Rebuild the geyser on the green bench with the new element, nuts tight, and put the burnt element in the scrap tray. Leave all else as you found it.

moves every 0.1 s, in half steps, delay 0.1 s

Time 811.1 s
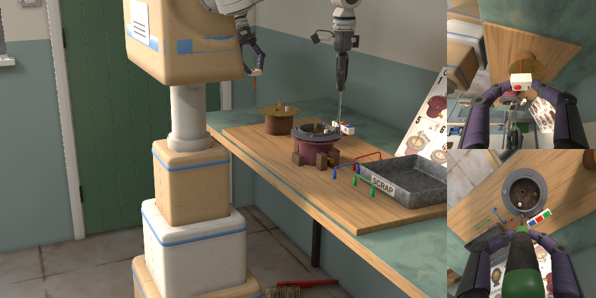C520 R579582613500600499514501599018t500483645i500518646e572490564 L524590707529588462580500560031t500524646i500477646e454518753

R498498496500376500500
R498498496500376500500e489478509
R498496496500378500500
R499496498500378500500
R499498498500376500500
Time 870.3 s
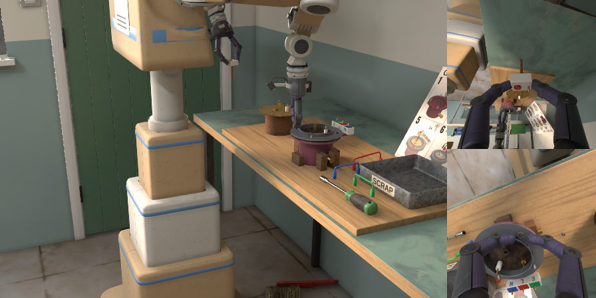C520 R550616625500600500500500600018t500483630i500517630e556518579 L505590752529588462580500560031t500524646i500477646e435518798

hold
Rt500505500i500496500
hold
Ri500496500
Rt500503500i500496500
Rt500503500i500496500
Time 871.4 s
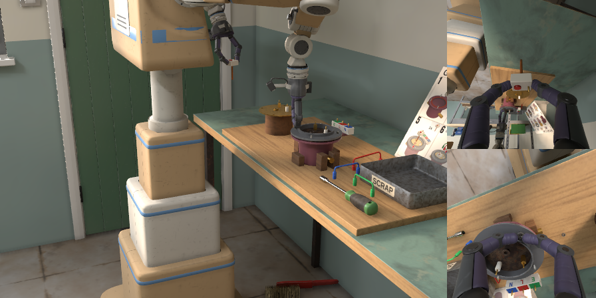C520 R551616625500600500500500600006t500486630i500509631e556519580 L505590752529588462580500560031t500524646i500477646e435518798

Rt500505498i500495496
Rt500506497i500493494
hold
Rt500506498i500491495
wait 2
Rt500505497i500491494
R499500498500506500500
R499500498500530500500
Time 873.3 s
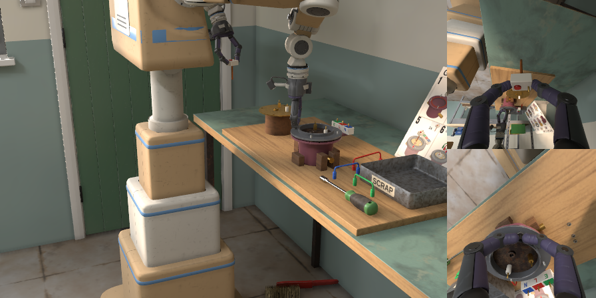C520 R551616625500600500521500598004t500488630i500509631e556519579 L505590752529588462580500560031t500524646i500477646e435518798

R499498498500442500500
R499498498500462500500
hold
hold
hold
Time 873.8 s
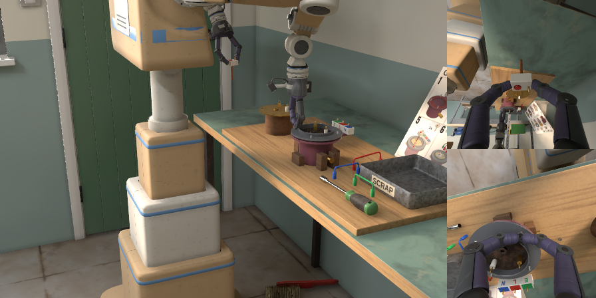C520 R550616625500600500487500599004t500488630i500509631e556519579 L505590752529588462580500560031t500524646i500477646e435518798

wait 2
R499492498
R499484498
R500470500
R502460510500498500500
R518468545500490500500
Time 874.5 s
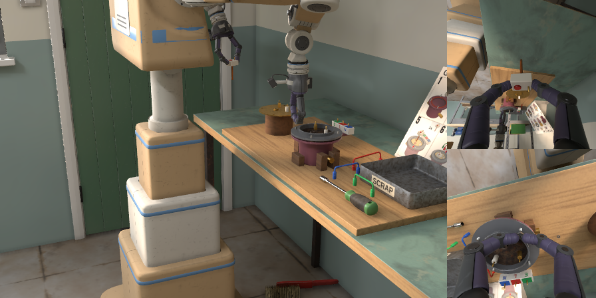C520 R551612625500600500488500599004t500488630i500509631e556517579 L505590752529588462580500560031t500524646i500477646e435518798

R537486577500484500500e512484580
R547498599500480500500
R550500605500478500500
R547506604502476499500
R544518592502478499500
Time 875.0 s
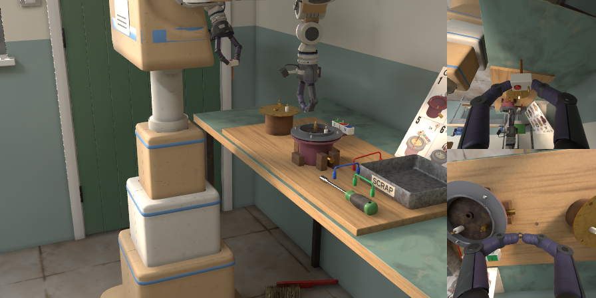C520 R561610647499600499472501596004t500488630i500508631e558514598 L506590752529588462580500560031t500524646i500477646e435518798

R533544568501484497500
R519568542501492497500
R507582515
R502586499
R499584494
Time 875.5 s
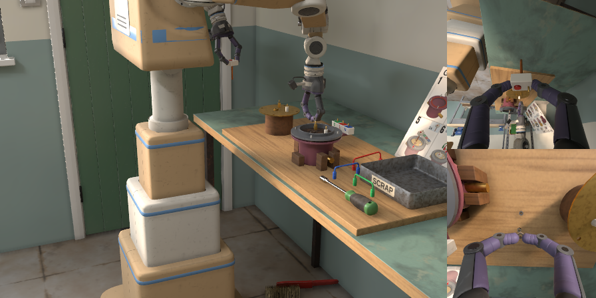C520 R567625660499600499463500593004t500488630i500508631e554523617 L505590752529588462580500560031t500524646i500477646e435518798

R498574495
R498552496
R498532496
R498514496
hold
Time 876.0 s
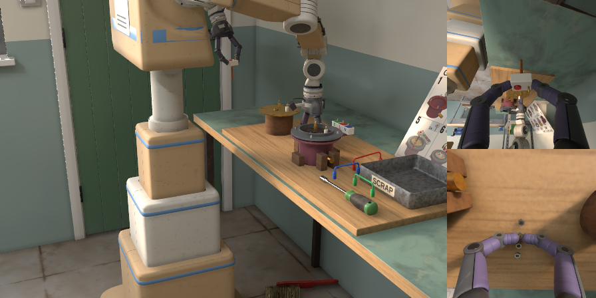C520 R568639660500600500463500593004t500488630i500508631e550535621 L505590752529588462580500560031t500524646i500477646e435518798

hold
Rt500504498i500494497
Rt500501499i500498499
Rt500499500i500501500
Rt500496500i500503500
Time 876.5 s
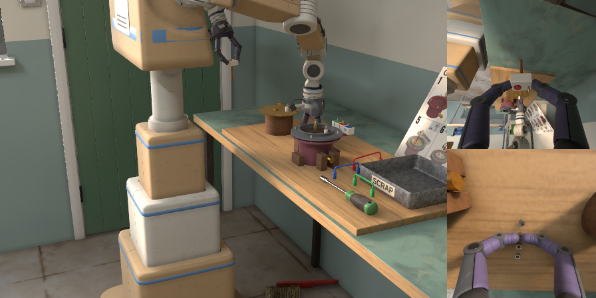C520 R568639660500600500463500593004t500488630i500509631e550535621 L505590752529588462580500560031t500524646i500477646e435518798

Rt500494500i500506500
Rt500496500i500508500
hold
hold
hold
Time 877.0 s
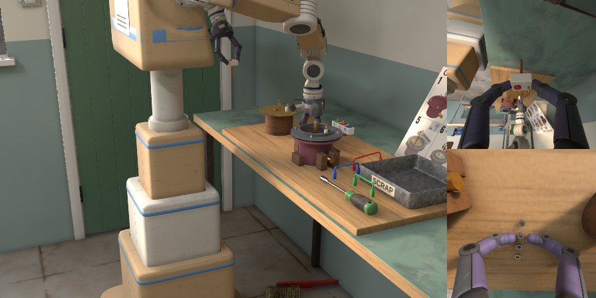C520 R568639660500600500463500593017t500482630i500516631e550535621 L505590752529588462580500560031t500524646i500477646e435518798

hold
R498492496
R498472496
R498448496e514462492
R498428496e517446490
R498420496
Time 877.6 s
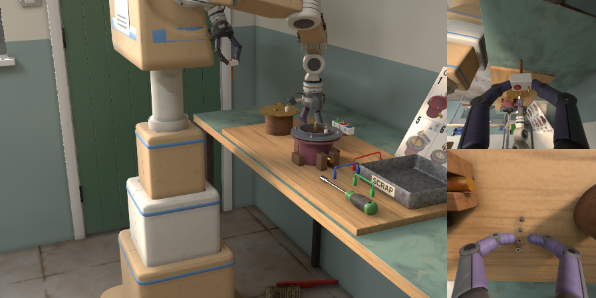C520 R568633660500600500463500593018t500482630i500517631e551532619 L505590752529588462580500560031t500524646i500477646e435518798

R498414496
R498414495
R496416482
R495424465
R494442433501498502500
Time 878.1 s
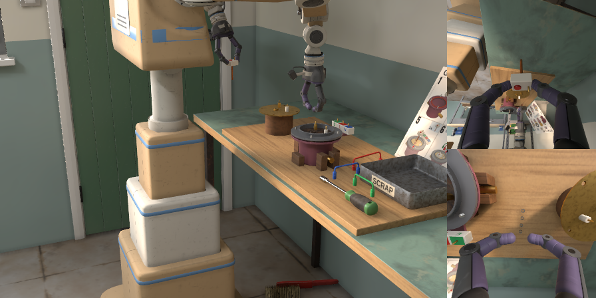C520 R567612658501600500463500593018t500482630i500517631e555517613 L505590752529588461580500560031t500524646i500477646e435518798

R493460407
R493478411
R493486431
R493492461498498501500e499486474
Re500490496
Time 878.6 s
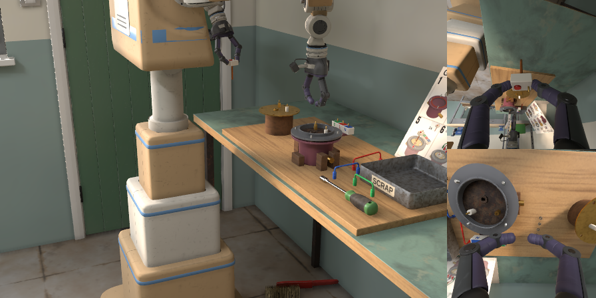C520 R566604640500600501463499593018t500482630i500517631e558511593 L505590752529588462580500560031t500524646i500477646e435518798

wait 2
R499498498
hold
Rt500498503i500502502
Rt500487511i500514511
Rt500468517i500535517
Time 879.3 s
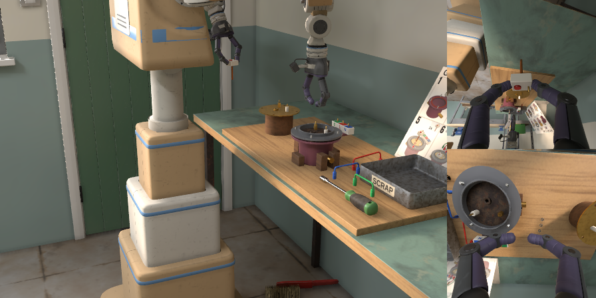C520 R566604639500600500462500592018t500482631i500517631e557510592 L505590752529588462580500560031t500524646i500477646e435517798

Rt500454514i500544514
Rt500461506i500539505
Ri500525499
Rt500488497i500514497
hold
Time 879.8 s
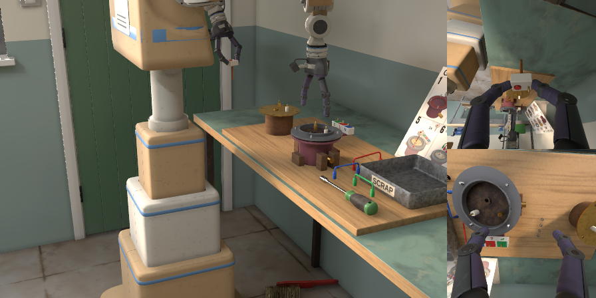C520 R566604639500600500462500592119t500432648i500567648e557510592 L505590752529588462580500560031t500524646i500477646e435517798

Ri500503499
R498498496t500502500i500496500
R496498477t500508500i500494500
R496498453t500507500
R495496430i500495500
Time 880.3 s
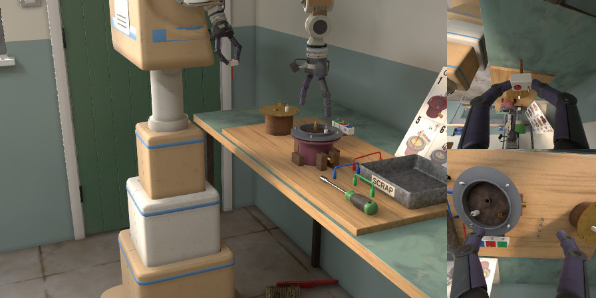C520 R566604638500600500462500592123t500429646i500570647e557510591 L505590752529588461580500560031t500524646i500477646e435517798

R494496419t500502500i500496500
R493498422t500502500
R493498435t500500501i500497501
R494498459t500504501i500491501
R496498482t500499500i500499500
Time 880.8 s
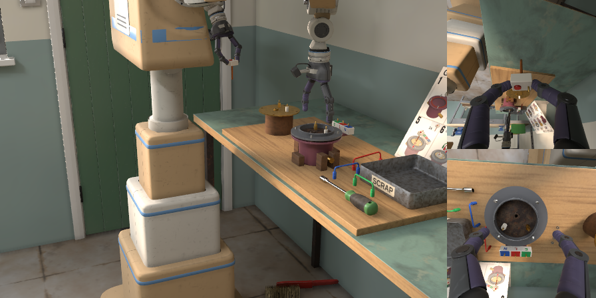C520 R565604621500600501462500592112t500435646i500564647e554509574 L505590752529588462580500560031t500524646i500477646e435517798

Rt500504501i500495501
Rt500500499i500505499
Rt500500499
R499512498i500504499
R500532500
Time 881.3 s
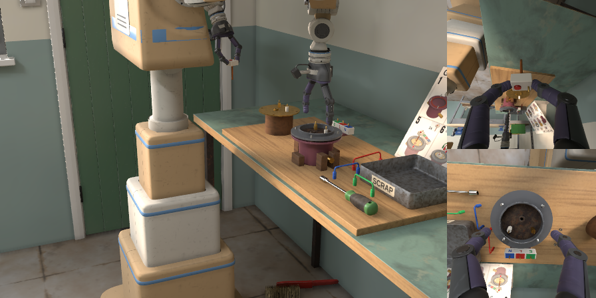C520 R564604619500600500462500592108t500437646i500562647e554509572 L505590752529588462580500560031t500524646i500477646e435517798

R498538501
R498532501
R497524499
R499518498
R499510498
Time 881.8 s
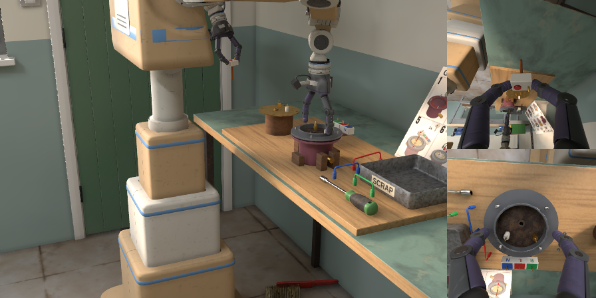C520 R565612619500600500462500592110t500436646i500563647e554514574 L505590752529588462580500560031t500524646i500477646e435517798

hold
hold
Rt500505500i500497500
Rt500507500i500495500
hold
Ri500495500
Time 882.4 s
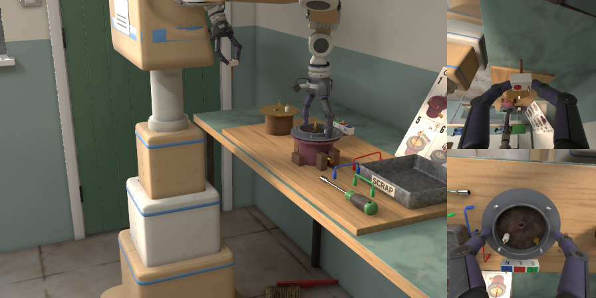C520 R565614619500600500462500592105t500440646i500562647e555515574 L505590752529588462580500560031t500524646i500477646e435517798

Rt500497500i500495500
Ri500494500
Ri500494500
Rt500502501i500497501
Rt500510501i500487501
Rt500517501i500477501
Rt500519500i500471499
hold
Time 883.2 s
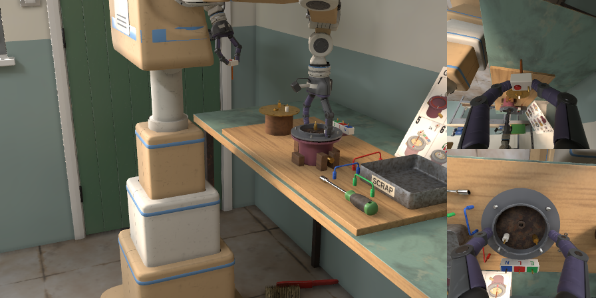C520 R565614619500600500462500592097t500442646i500555646e554515574 L505590752529588462580500560031t500524646i500477646e435517798

Rt500519500i500470498
hold
Ri500470499
hold
R497494499
R497486499
R497478499
R497472499
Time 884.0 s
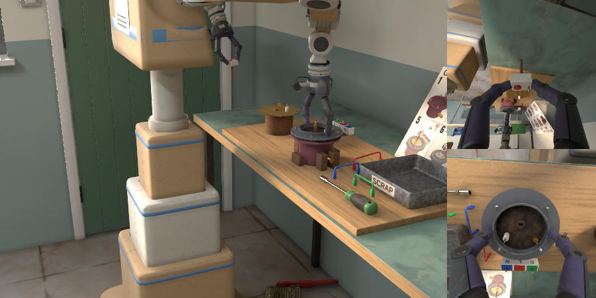C520 R565612619500600500462500592095t500442646i500555646e554515574 L505590752529588462580500560031t500524646i500477646e435517798

R492464506e501476506
R483456516e503468512
R465468538
R445488558500502500500
R434504572
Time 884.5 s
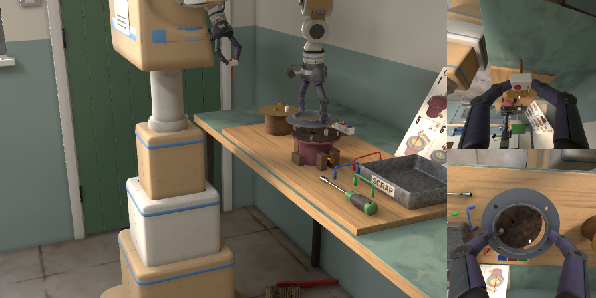C520 R560605624500600500462500593095t500442646i500554647e555510576 L505590752529588462580500560031t500524646i500477646e435518798

R432506573
R431506575500500500500
R430508573
R435514569
R442524557501502502500e493522580
